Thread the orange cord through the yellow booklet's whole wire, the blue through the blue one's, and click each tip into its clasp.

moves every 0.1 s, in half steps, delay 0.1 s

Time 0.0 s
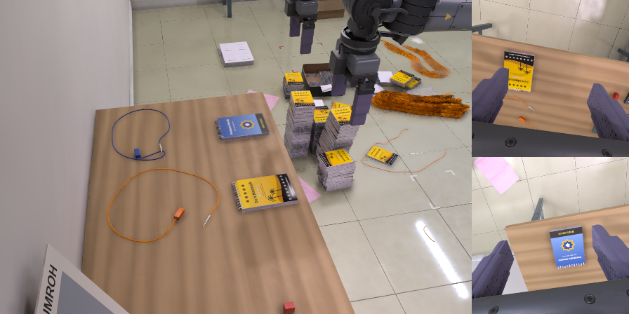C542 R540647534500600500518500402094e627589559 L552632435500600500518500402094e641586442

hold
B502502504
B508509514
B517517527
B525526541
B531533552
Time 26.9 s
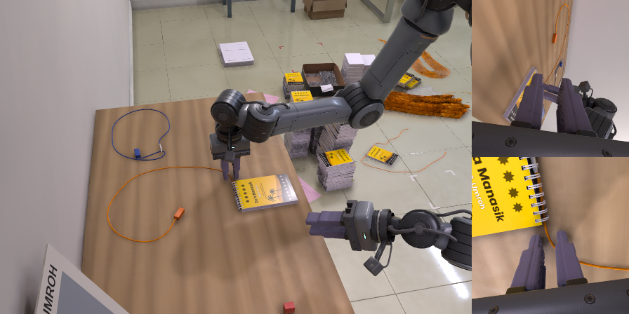C542 R491707467500600500402500480017e575665486 L534682403413534535468406513021e661650342

hold
hold
R498500500500492500506
R498500498500484500500
R498502498500482500500
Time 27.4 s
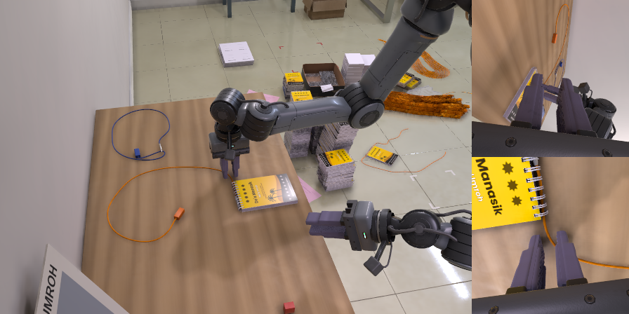C542 R491707467500600500404500473022e575665486 L534682403413534535468406513021e661650342

R498504498500482500500
R498508498500488500500
R500510500
hold
R500502500
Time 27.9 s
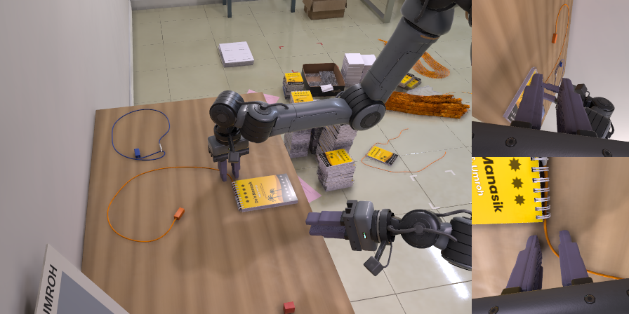C542 R491709467500600500406500466023e575666484 L534682403413534535468406513021e661650342

R500502500500500500476
hold
hold
hold
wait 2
R502502500500502500500
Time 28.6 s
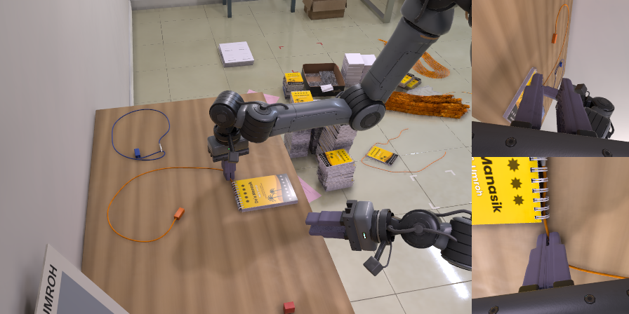C542 R491709466500600500406500466001e575666484 L533682403413534535468406513021e661650342

R506500496500516500500
R507498490500528500500
R507498484500522500500
R505498480500508500522
hold
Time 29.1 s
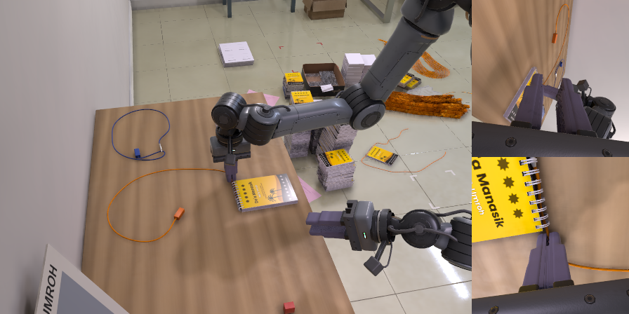C542 R492709463500600500402500480001e575666485 L534682403413534535468406513021e661650342

hold
R500500500
hold
hold
hold
R498496504500492500500
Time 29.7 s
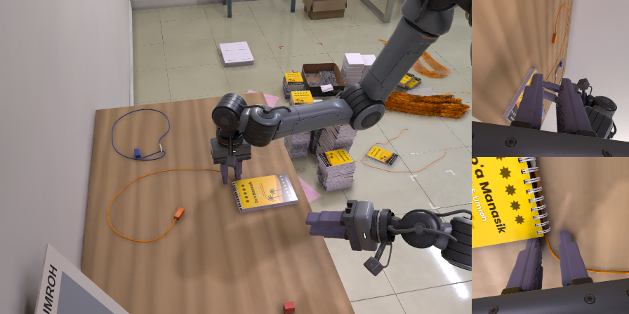C542 R492708463500600500402500480023e575666484 L534682403413534535468406513021e661650342

R496492508500484500500
R495492518500482500500
R493496524500482500500
R495500516500488500500
hold
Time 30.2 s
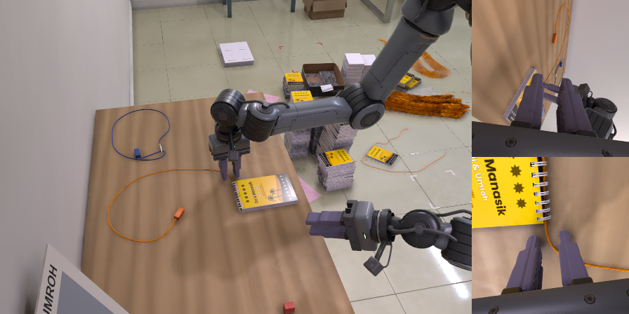C542 R491707467500600500406500466023e575666485 L534682403413534535468406513021e661650342

hold
R500500500500494500494
R498502500500486500500
R498502498500482500500
R500502498500482500500
